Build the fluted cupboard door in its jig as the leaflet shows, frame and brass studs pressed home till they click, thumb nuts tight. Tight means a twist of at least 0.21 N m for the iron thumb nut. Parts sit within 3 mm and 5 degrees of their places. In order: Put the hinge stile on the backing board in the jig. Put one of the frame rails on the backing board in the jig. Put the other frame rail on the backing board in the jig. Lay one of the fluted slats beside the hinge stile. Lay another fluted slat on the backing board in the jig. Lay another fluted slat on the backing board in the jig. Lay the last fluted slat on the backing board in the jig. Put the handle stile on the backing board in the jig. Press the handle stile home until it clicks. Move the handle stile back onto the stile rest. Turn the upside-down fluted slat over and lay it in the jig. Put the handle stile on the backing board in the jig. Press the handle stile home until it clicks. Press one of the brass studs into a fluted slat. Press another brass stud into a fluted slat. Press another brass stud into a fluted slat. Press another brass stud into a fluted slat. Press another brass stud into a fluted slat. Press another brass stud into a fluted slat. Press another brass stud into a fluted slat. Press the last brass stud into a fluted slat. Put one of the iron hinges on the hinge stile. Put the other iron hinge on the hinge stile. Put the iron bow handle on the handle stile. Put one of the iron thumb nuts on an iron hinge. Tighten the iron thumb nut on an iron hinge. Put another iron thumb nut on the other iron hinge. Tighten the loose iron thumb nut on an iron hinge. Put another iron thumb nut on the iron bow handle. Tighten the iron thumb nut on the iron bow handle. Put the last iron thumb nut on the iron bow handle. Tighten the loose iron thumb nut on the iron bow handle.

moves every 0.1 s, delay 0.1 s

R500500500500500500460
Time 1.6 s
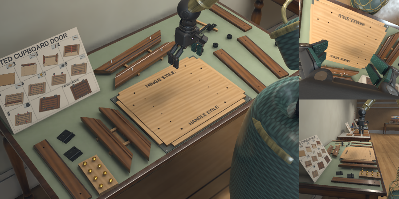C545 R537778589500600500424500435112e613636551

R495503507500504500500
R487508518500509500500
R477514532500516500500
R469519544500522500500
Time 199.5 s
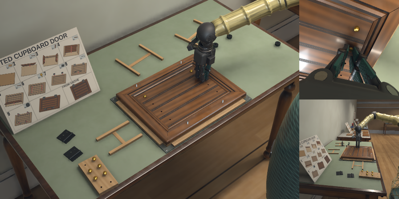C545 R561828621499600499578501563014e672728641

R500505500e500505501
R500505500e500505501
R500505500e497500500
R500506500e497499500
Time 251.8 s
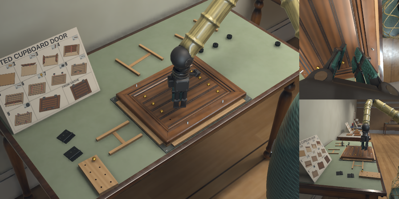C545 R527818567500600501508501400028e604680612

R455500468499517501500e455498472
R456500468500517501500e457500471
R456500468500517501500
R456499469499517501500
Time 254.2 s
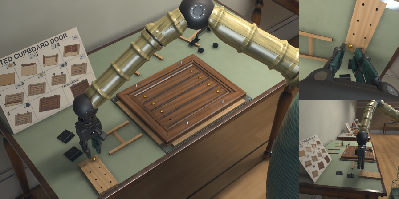C545 R448824511500600500418500442028e540699552

R500510500
R500518499
R500518499
R500513500
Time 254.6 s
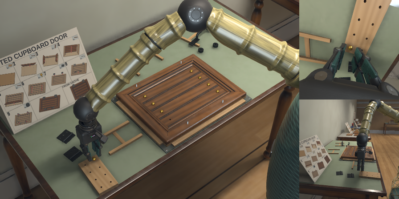C545 R448830511500600500418500442028e538703551

R501506500
hold
hold
R500500500500500500479
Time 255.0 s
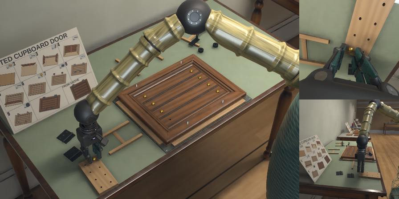C545 R449832511500600500418500442028e538703551

hold
hold
hold
R500499500
R500495500e501500504
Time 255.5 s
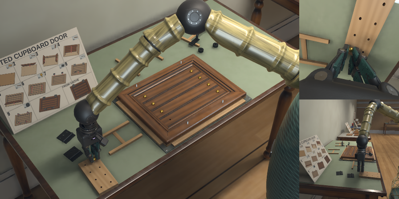C545 R448832511500600500418500442014e538703551

R500490500
R500482500
R503474501
R514470508
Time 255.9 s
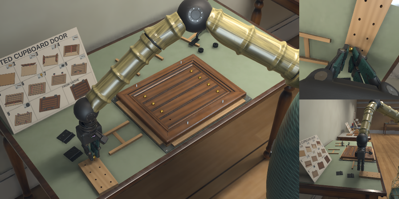C545 R448826511499600500418499442014e540699552

R526472518e522471521
R535480525500499499500e526472528
R540490529e526476529
R542496530500499499500
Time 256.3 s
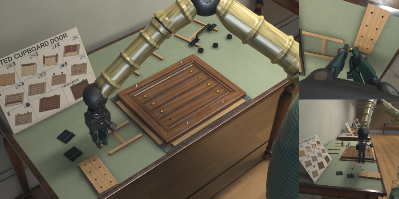C545 R461816519499600500419499442014e550686562

R544499530500499499500
R544500530500499499500
R543500530500499499500e528484527
R543500530500499499500e529486528
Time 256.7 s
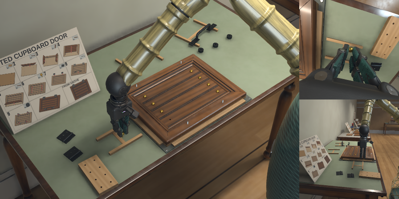C545 R480815532499600500420499440014e563677573

R544500531500499499500e530486525
R543499530e530486523
R543500530500499500500e531487523
R543501530e531488522
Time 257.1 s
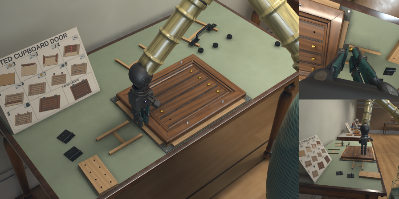C545 R499815545499600500421499439014e577671583

R542501529500499499500e530490520
R538502527e527492518
R534505523501499499500e522496515
R524508516e513499510
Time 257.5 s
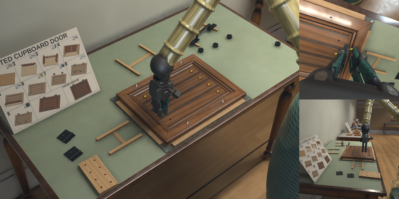C545 R516816558499600499421499438014e589667592

R514510510e504502505
R505509504e498502501
R502507501e496502499
R500504500e497501499
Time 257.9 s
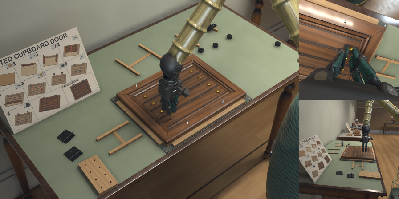C545 R522820561500600500422500438014e589668593

R500503500e498502500
R500503500e498501500
Re499500499
hold
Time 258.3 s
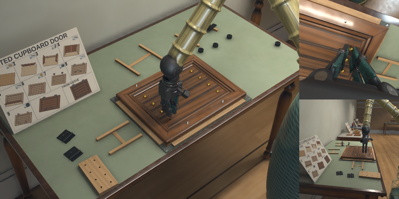C545 R522822562500600500422500438014e588669593

hold
hold
hold
R499501499
R499503500
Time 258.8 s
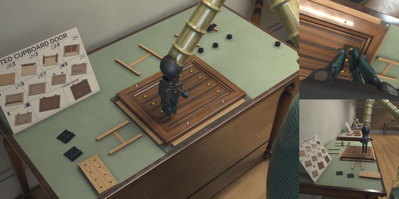C545 R522822562500600500422500438014e588669592

R499505500
R499505500
R500505500
R500505500
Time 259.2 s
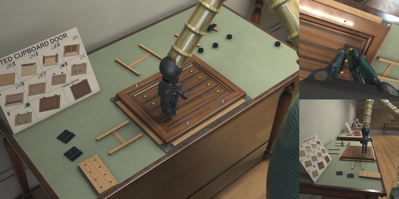C545 R522824562500600500422500438014e586670592

R500505499
R500505499
R500505500
R501505500
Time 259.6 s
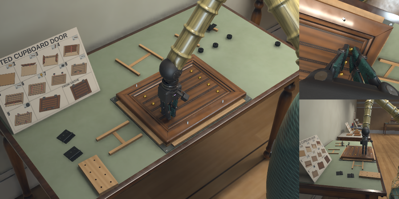C545 R522826561500600500422500438014e584671591

R501505500
R500505500
R500505500
R500505500
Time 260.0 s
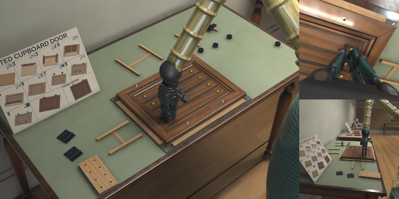C545 R522829562500600500422500438014e583672591

R500505499
R500504500
R500506500
R500508500
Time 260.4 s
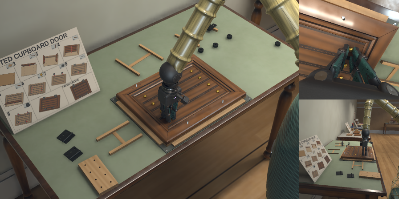C545 R522830561500600500422500438014e582673591

R499500500
hold
hold
hold
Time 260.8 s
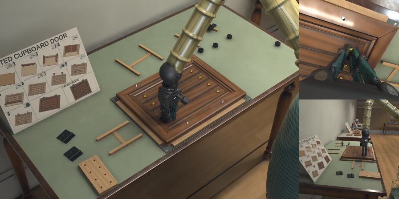C545 R522830561500600500422500438014e582673590

hold
hold
R500500500
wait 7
R500500500500500500510
hold
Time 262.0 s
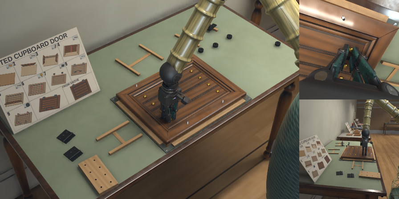C545 R522830561500600500422500438014e582672590

hold
hold
hold
hold
hold
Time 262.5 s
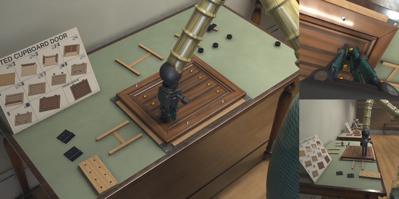C545 R522830562500600500422500438024e582672590

R499492499
R498480499500499500540
R487474494500499500540
R471476486500498500534e498500498
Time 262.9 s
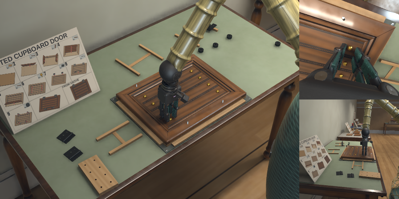C545 R521825561500600500422500437047e585669590

R458483480500498500500e486507494
R452492478500498500500e476512489
R452497477500498500500e471516486
R452499477500497500500
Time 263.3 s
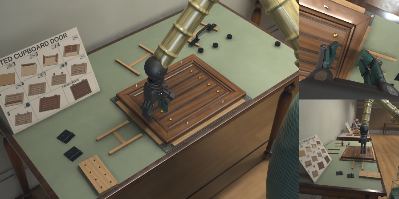C545 R502818553500600500424500435069e576674586

R452500477499497501500
R452501477499497501500
R452500477500498501500e471520483
R452500478500498501500e472521482
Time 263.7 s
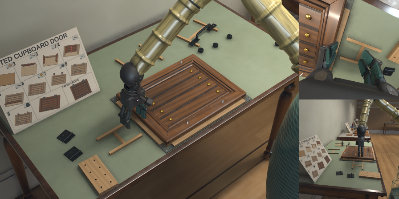C545 R481818543500600499427500432069e563683579

R452500477500497501500e472522480
R452501477e472524478
R452500477500498501500e473524476
R452500478500497501500e474526475
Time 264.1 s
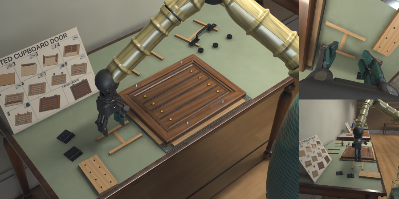C545 R460818533501600499429500429069e550693569

R452501478500497501500e474529474
R452503477500498501500e473532471
R455507479500498501500e475533471
R461511482501498501500e478533472
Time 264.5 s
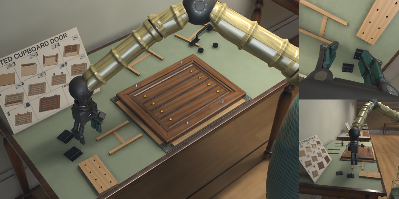C545 R439819524501600499432500427069e538708557

R472514487501498502500
R484516493
R494514498
R499511500
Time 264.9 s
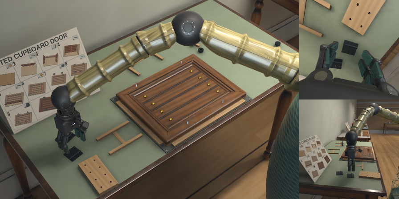C545 R429825519500600500433500425069e533717550

R500506500
R500504500500500500500
hold
hold
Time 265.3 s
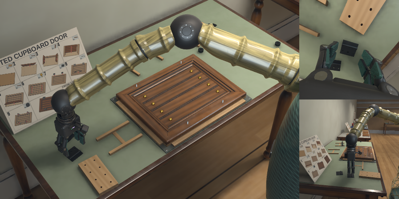C545 R428828519500600500434500425069e533719550

hold
R500508500
R500516500
R500521500
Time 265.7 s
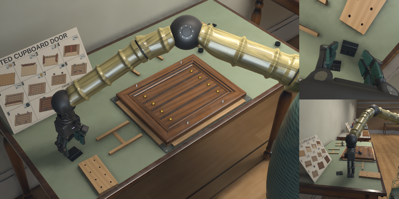C545 R428830519500600500434500425069e532721550

R500519501
R500513500
R500508499500500501474
R501504499
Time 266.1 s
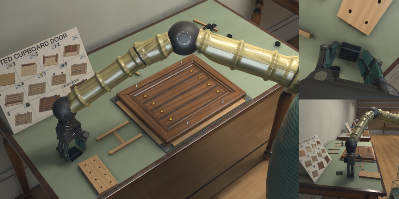C545 R428837519500600500433500425069e531724549

R501501500e500503504
Re500503504
R500498500
R500486501500499500500
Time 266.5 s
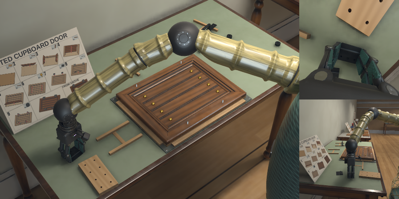C545 R428838519499600500434499425056e531725550

R502474504500496500500
R511466517500484500500
R521467531500471499500
R526475542499462499500e525480549
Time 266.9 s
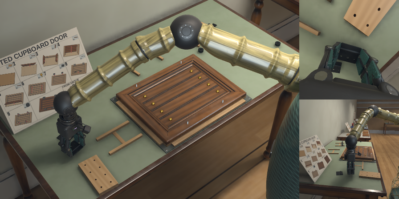C545 R432827524499600500447500415056e537714558

R529487546500457499500e526491553
R529495546500456499500e527496551
R529496546500456499500e527499548
R529497546500456499500e530501547
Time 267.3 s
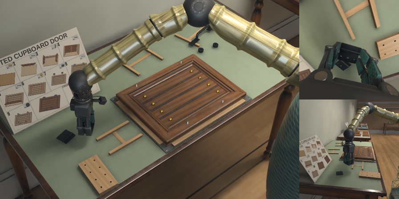C545 R444822543499600499509500400056e549711580

R530498547500456500500e531503546
R529498546500456500500e532503543
R529498546500456499500e533506541
R529498545500456499500e534506538
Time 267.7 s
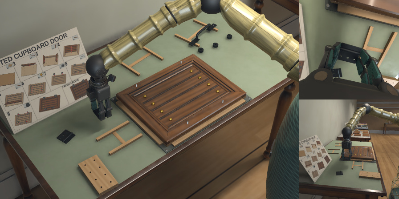C545 R457821564499600500569500428056e563713600

R529498546500456500500e535506536
R529497546500456500500e536507535
R530497545501456499500e536507532
R529498545501457499500e537509530
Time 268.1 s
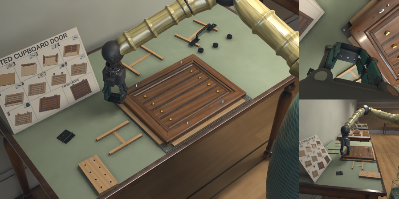C545 R470820584499600499599501486056e579716615

R528498544500458500500
R525498539500462500500
R521498533500467500500
R515500524500476499500e520508513
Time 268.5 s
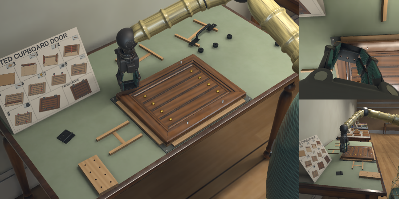C545 R482819602499600500589501545056e594719625

R510501516501484499500
R506503509501491500500
R502503502
R500503499
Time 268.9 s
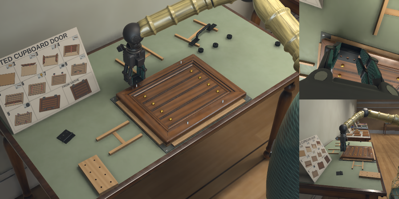C545 R486820609499600500578501563056e598721627

R499503499
R500502500
R500501500
hold
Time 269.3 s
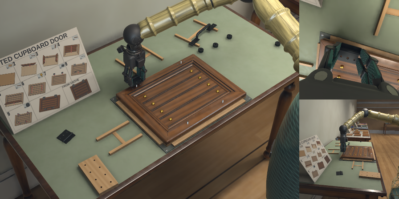C545 R486822609500600500578500563056e597721627

hold
R500499499
hold
R500499499
R500499498
hold
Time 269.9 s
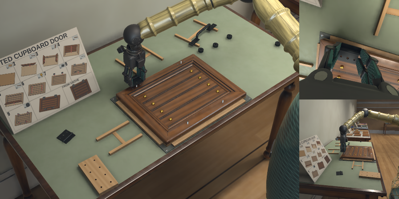C545 R486822608499600500578500563056e597721627

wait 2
R500500500
R500502500
R499504500
R499504500501500500500
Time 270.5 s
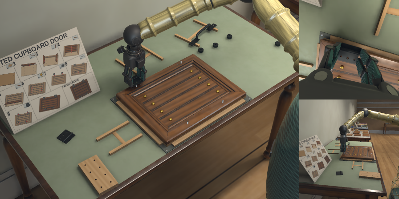C545 R486823608500600500578500563056e597722627

R500503499
R500503499
R500503499
R500504500
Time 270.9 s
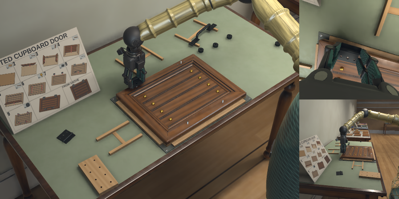C545 R486824609500600501578500563056e596722627

R500504499
R500504499
R500504499
R501504500
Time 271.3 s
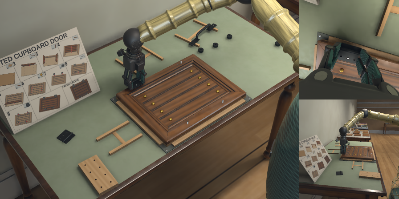C545 R486826608500600501578500563056e595723627

R501504500
R500503500
R500501499
hold
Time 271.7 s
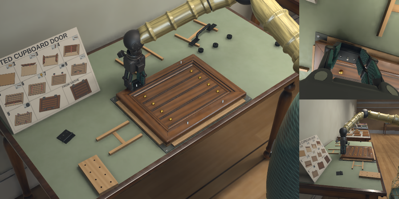C545 R486828609500600501578500563056e595723627

hold
R500501499500500500510
hold
hold
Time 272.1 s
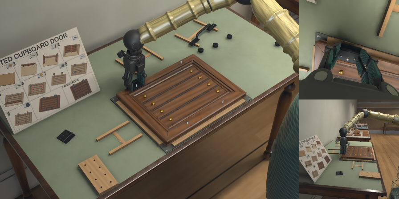C545 R486828608499600500578500563066e595724627

R500499500
R500497500
R499486499e503497501
R496476495500499500503e501492499
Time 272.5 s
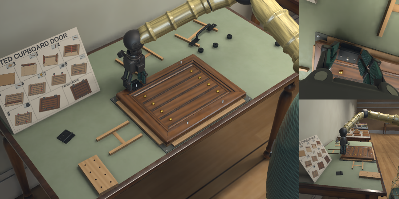C545 R486826608499600501578500563066e596723627

R484475482500498500500e487491491
R470482469500497500500e471494482
R462491462500495499500e462498476
R460496459500495499500e459501473
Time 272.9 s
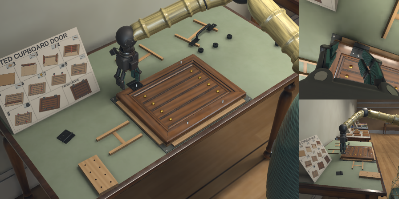C545 R474818597500600500575500567069e585720620

R462499459500495500500e460503472
R462499461500495501500e463505472
R461499460500495501500e463507470
R462500460500495500500e464508468
